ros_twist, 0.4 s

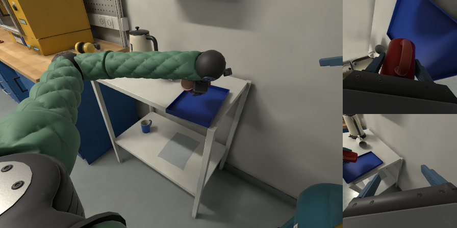R 796 -61 295, 62 64 -46, 78 -54 32, 110. L 693 335 115, 55 48 -69, -63 -30 -71, 77. Camera 132 52 456, 63 46 -63, 59 -81 0

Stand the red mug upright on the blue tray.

right_twist: {linear: {x: 0.000, y: 0.000, z: 0.000}, angular: {x: 0.00, y: 0.00, z: 0.00}}
right_gripper: {position: 0.110}
left_twist: {linear: {x: -0.026, y: 0.004, z: -0.008}, angular: {x: 0.43, y: 0.51, z: -0.31}}
left_gripper: {position: 0.067}
